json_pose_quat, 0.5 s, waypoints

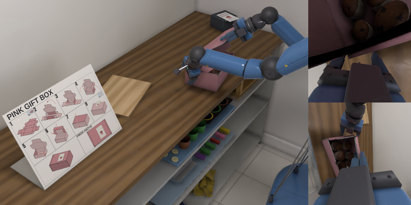R 597 24 239, 77 22 -60, 62 1 79, 6. L 733 102 58, 37 -46 -81, -63 51 -58, 78. Base. Camera 119 1648 1105, 37 -72 -59, -89 -46 0
{"right": {"position": [0.597, 0.024, 0.239], "rotation": [0.237, 0.595, 0.669, 0.377], "gripper": 0.006}, "left": {"position": [0.733, 0.102, 0.058], "rotation": [0.076, -0.392, 0.866, -0.301], "gripper": 0.078}, "base": [0.000, 0.000, 0.000]}

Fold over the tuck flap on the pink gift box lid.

{"right": {"position": [0.590, 0.023, 0.216], "rotation": [0.406, 0.476, 0.577, 0.524], "gripper": 0.000}, "left": {"position": [0.732, 0.101, 0.058]}}
